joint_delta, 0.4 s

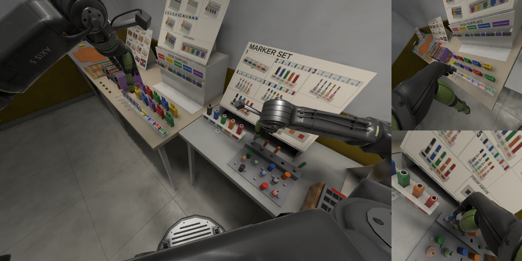R joints 70 74 -73 136 49 -104 105, 381 -346 99, -1 -1 -100, 64 -76 0, 0, tips 15 34 124, 16 55 125, 7 43 73, -10 40 64, -21 40 58. L joints 100 28 -70 90 -114 96 -123, 555 98 300, 0 0 -100, -100 0 0, 96, tips 15 12 123, 21 -106 124, 4 -106 125, -13 -107 122, -28 -104 102. Torso joints 377. Base. Camera 99 -18 523, 64 -14 -75, -21 -98 0

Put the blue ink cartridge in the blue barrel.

R582473572478596430429501t501507498i501493497m500500496r500500495l501500497 B500500500
